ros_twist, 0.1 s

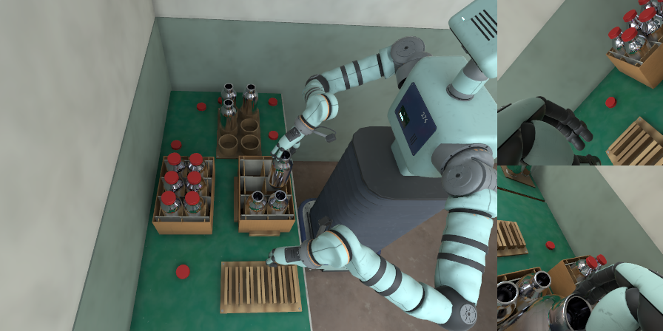R 462 47 328, 0 0 -100, 92 40 0, 33, tips 12 15 104, 20 61 105, 4 61 105. L 502 377 311, 0 0 -100, -100 0 0, 16, tips 12 -26 105, 20 -54 105, 5 -54 106. Base. Camera 640 567 1086, -7 -54 -84, -100 3 6

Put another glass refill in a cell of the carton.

right_twist: {linear: {x: 0.000, y: 0.000, z: 0.000}, angular: {x: 0.00, y: 0.00, z: 0.00}}
right_gripper: {position: 0.018}
right_thumb: {thumb_x: 0.000, thumb_y: 0.000, thumb_z: 0.000}
right_index: {index_x: 0.000, index_y: 0.000, index_z: 0.000}
right_middle: {middle_x: 0.000, middle_y: 0.000, middle_z: 0.000}
left_twist: {linear: {x: 0.000, y: 0.000, z: 0.000}, angular: {x: 0.00, y: 0.00, z: 0.00}}
left_gripper: {position: 0.015}
left_thumb: {thumb_x: 0.000, thumb_y: 0.000, thumb_z: 0.000}
left_index: {index_x: 0.000, index_y: 0.000, index_z: 0.000}
left_middle: {middle_x: 0.000, middle_y: 0.000, middle_z: 0.000}
cmd_vel: {linear: {x: 0.000, y: 0.000}, angular: {z: 0.00}}
